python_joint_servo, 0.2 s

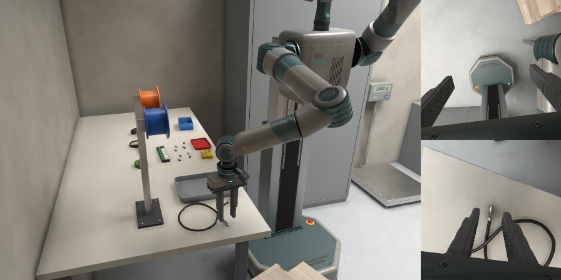R joints 83 1 119 113 109 67 55, 376 -555 42, 0 0 -100, 10 -99 0, 38. L joints 143 0 -107 63 144 -102 60, 519 -65 682, 0 0 -100, 0 -100 0, 128. Torso joints 796. Camera 1245 -934 755, -86 32 -41, 35 94 -1
right.servo_j([1.455, 0.011, 2.076, 1.972, 1.900, 1.164, 0.956])
right.gripper.move(0.038)
left.servo_j([2.497, 0.001, -1.871, 1.097, 2.512, -1.779, 1.052])
left.gripper.move(0.128)
torso.move(0.796)

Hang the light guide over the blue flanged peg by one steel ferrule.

right.servo_j([1.434, 0.013, 2.091, 1.955, 1.924, 1.155, 0.957])
